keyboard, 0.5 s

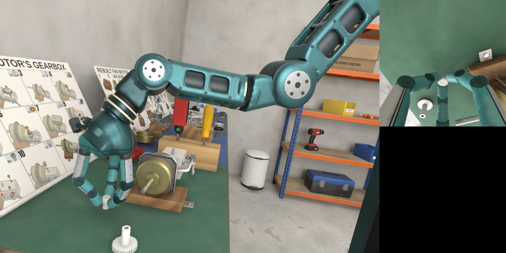R -127 240 426, 0 100 0, 85 0 53, 13, tips 0 -14 152, 13 8 152, -13 8 152. Camera 1077, 3 20 98, 99 -13 0

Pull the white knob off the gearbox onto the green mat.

> f12 w1 x13 thumb 0 -2 1 index 2 1 2 middle -2 2 2
